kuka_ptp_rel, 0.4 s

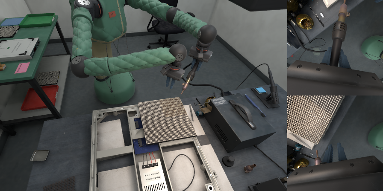R joints 73 49 -64 89 -105 105 127, 864 -392 126, 0 -7 -100, -100 4 0, 16. L joints 86 -7 -69 47 -109 102 -40, 945 -227 184, 0 1 -100, -100 4 0, 24. Torso joints 535. Camera 1059 -1004 727, -35 57 -74, 84 54 2

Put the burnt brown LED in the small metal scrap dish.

R: PTP_REL {A1 0.09, A2 -1.39, A3 0.59, A4 -3.33, A5 0.69, A6 -1.14, A7 -1.78}
L: PTP_REL {A1 0.00, A2 -0.01, A3 0.00, A4 -0.07, A5 0.00, A6 -0.02, A7 -0.05}
L: GRIP(0.0)
